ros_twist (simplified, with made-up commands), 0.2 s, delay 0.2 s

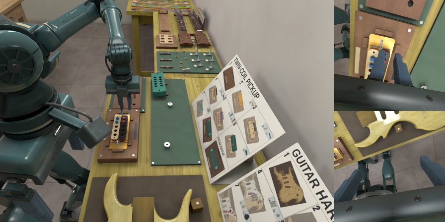R 364 -220 1163, 0 0 -100, 0 -100 0, 110. L 357 192 941, 1 0 -100, 99 14 1, 17. Base. Camera 525 -386 1471, -2 73 -68, 100 7 5

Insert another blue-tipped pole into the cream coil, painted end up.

right_twist: {linear: {x: 0.000, y: 0.000, z: 0.000}, angular: {x: 0.00, y: 0.00, z: 0.00}}
right_gripper: {position: 0.110}
left_twist: {linear: {x: -0.007, y: 0.237, z: -0.004}, angular: {x: 0.00, y: 0.00, z: 0.00}}
left_gripper: {position: 0.017}
cmd_vel: {linear: {x: 0.000, y: 0.000}, angular: {z: 0.00}}
